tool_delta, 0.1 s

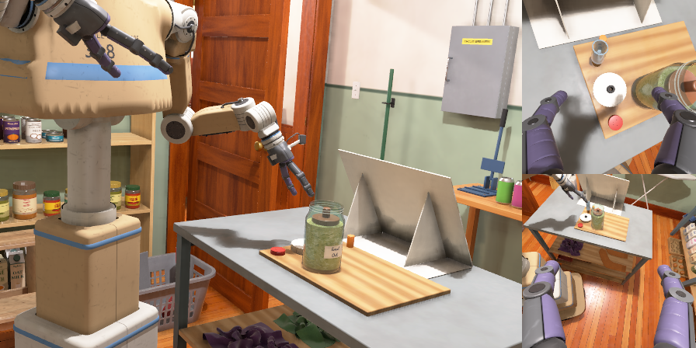R -198 32 920, 61 60 52, 70 -10 -71, 126, tips 0 -74 146, 0 74 147. L 135 357 1511, 54 84 -4, 27 -22 -94, 112, tips 0 65 146, 0 -64 147. Base. Camera 530, 1 20 98, 100 -7 0

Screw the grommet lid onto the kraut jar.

R499501500500500500500 L493506517507491456501t500500500i500500500 B500500500
